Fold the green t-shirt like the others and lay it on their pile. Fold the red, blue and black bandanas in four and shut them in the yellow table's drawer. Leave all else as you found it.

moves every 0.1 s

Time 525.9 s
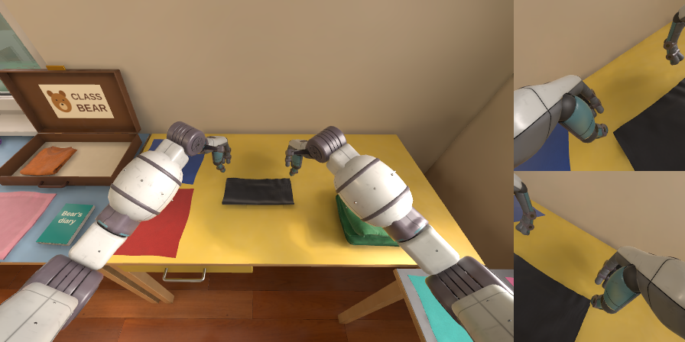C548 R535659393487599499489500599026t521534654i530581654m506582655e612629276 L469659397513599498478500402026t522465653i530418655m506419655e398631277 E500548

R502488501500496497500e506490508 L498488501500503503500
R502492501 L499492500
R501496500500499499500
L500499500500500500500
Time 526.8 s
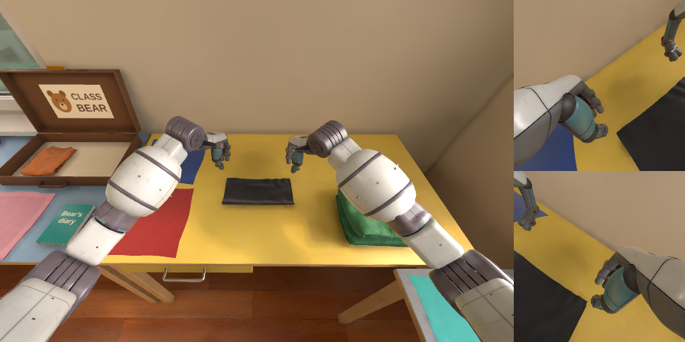C548 R536656393490599499486500599026t521534654i530581654m506582655e613626278 L468656396510599498476501403027t522466653i530418655m506418655e396629277 E500548

L484484455509500501500i500499500
L483483449509500501500
L483485449509500501500e465501453
L484488450509499501500e465499450
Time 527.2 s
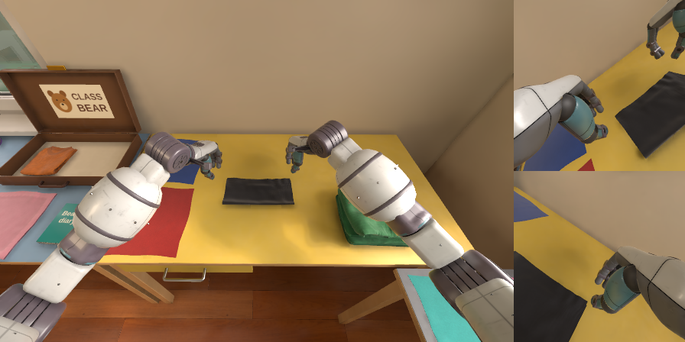C548 R536656393490599499486500599026t521534654i530581654m506582655e614626278 L461649379508599511477513404030t521467653i530417655m506417655e383632260 E500548

L485491449509499501500
L486494447509500502500
L485497447510500501500
L486499448510500499500
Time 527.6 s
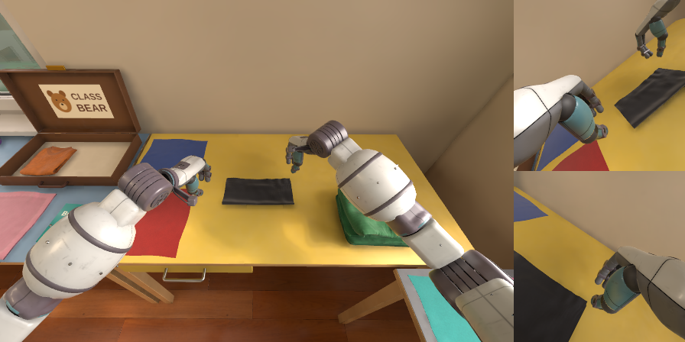C548 R536656393490599499486500599026t521534654i530581654m506582655e613626278 L455646358506597525477526406030t521467653i530417655m506417655e371630237 E500548

L487502448510499498500e471484436
L488503448510499498500e462467442
L488504447510499498500e457454447
L489505448510500498500e460450451
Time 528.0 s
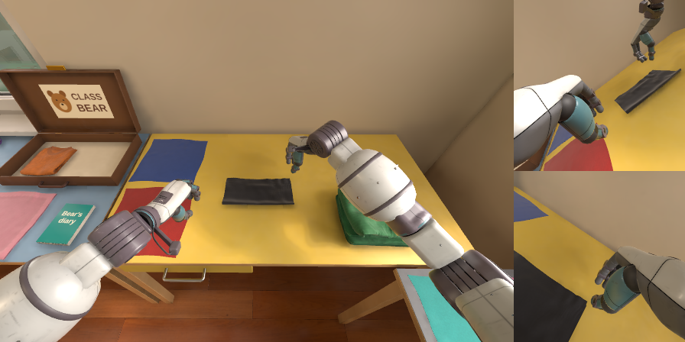C548 R536656393490599499486500599026t521534654i530581654m506582655e613626278 L450647338508592539479540411030t521467653i530417655m506417655e357619213 E500548

L490507449510500497500e468453454
L490507452510499497500e476457458
L491507455509499498500e482462461
L491507457509499498500e488466462
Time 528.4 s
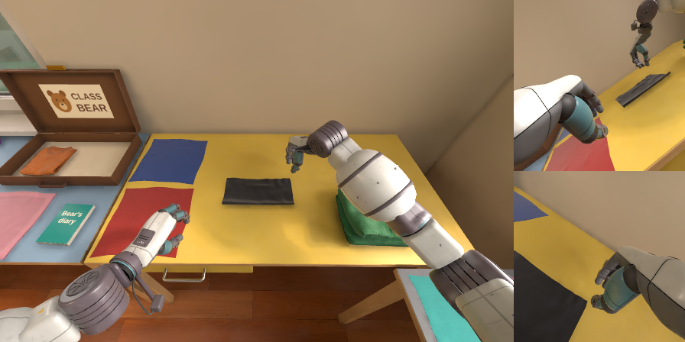C548 R536656393490599499486500599026t521534654i530581654m506582655e614626278 L446648319511585551482553417030t521467653i530417655m506417655e346602195 E500548

L490509458509499498500e491469463
L490510458510499498500e496474465
L491513460511498498500e501482466
L491515461512497498500e510492459
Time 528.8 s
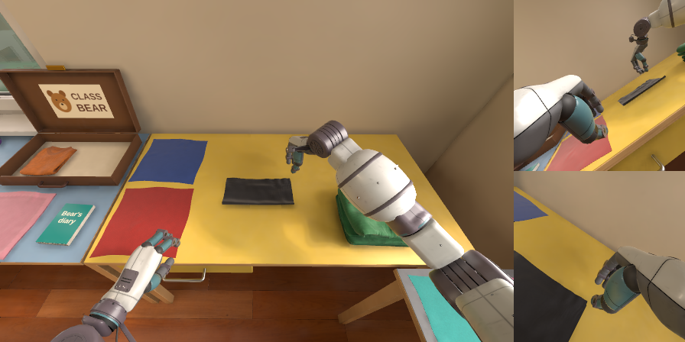C548 R536656393490599499486500599026t521534654i530581654m506582655e614626278 L442651302513577563485564425030t521467653i530417655m506417655e344591181 E500548

L490522461513496498500e518501453
L489530460513495498500e522508456
L490539463513495498500
L491545468514495498500
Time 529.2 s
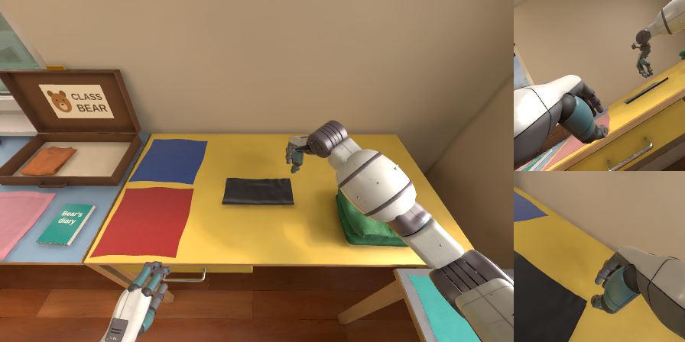C548 R536656393490599499486500599026t521534654i530581654m506582655e613626278 L439661287511564576491577437030t521467653i530417655m506417655e352593165 E500548

L494550481514496498500
L497552495513497498500
L499544506510498499500
L499531509505499499500
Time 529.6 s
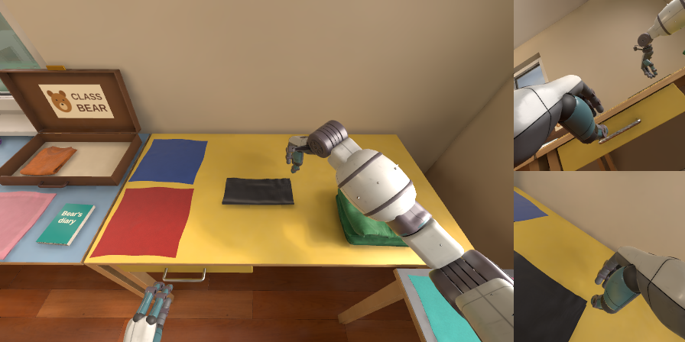C548 R536656393490599499486500599026t521534654i530581654m506582655e614626278 L437680283509548587495588452030t521467653i530417655m506417655e363608162 E500548

L500516507502500500500
L500506503
L500501501
hold
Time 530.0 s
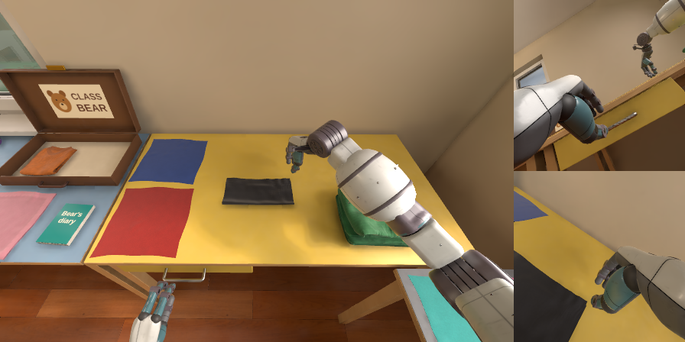C548 R536656393490599499486500599026t521534654i530581654m506582655e613626278 L437684285509546588495589454030t521467653i530417655m506417655e365612164 E500548

hold
L502505503
L504510506500499500500
L505512508500498500500
